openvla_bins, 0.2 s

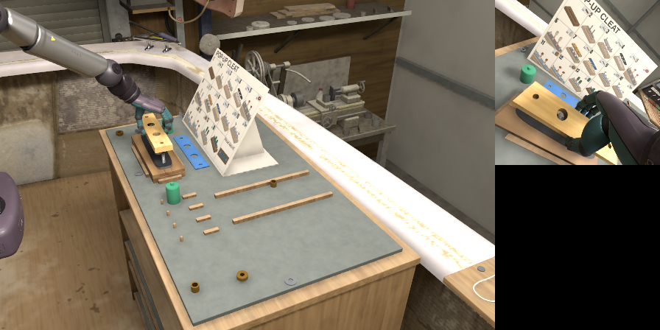R -294 -112 1477, -1 85 52, 92 -20 35, 49, tips 15 15 124, 21 79 126, 4 79 125, -12 79 122, -28 75 109. Base. Camera 792, 0 -85 -52

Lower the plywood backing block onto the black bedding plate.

128 133 131 128 128 128 91 128 128 128 128 128 128 128 128 128 128 128 128 128 128 128 128 128 128
